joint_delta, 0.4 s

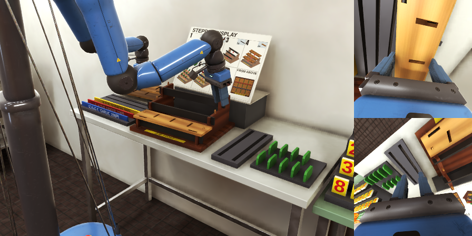R joints 10 7 107 2 -100 -8, 514 -282 213, 24 -1 -97, 2 100 0, 30. L joints 21 21 67 0 -86 -84, 532 388 88, 2 1 -100, 90 44 3, 87. Torso joints 845. Base. Camera -240 -1192 636, 49 78 -39, 85 -53 0

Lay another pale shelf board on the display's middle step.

L483325800496401504490 B500500500
